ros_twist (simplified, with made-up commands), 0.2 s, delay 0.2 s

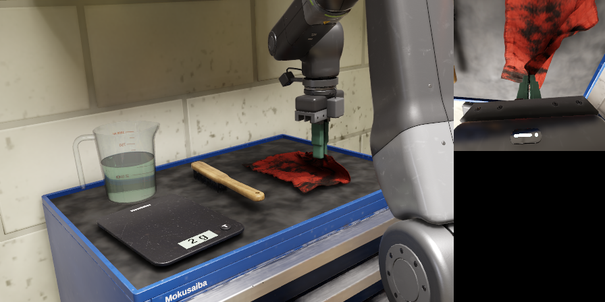R 506 -174 68, 0 0 -100, 34 -94 0, 3. Camera -206 386 343, 86 -42 -28, -45 -89 -6

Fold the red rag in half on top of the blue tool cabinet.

twist: {linear: {x: -0.016, y: 0.073, z: -0.047}, angular: {x: 0.00, y: 0.01, z: 0.69}}
gripper: {position: 0.002}
